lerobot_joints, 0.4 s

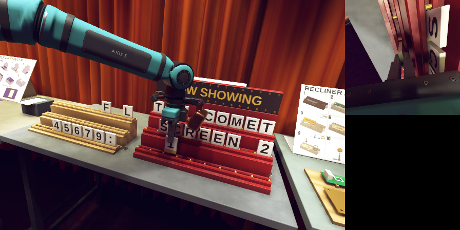R joints 59 1 105 0 74 43, 366 -515 98, 0 0 -100, 98 -21 0, 7. Camera -261 -570 400, 94 9 -32, 12 -99 9
{"j1.pos": 59.2, "j2.pos": 1.1, "j3.pos": 105.1, "j4.pos": -0.2, "j5.pos": 73.7, "j6.pos": 42.6, "grip.pos": 6}

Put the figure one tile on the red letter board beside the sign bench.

{"j1.pos": 59.2, "j2.pos": 1.0, "j3.pos": 105.4, "j4.pos": -0.2, "j5.pos": 73.5, "j6.pos": 42.7, "grip.pos": 0}
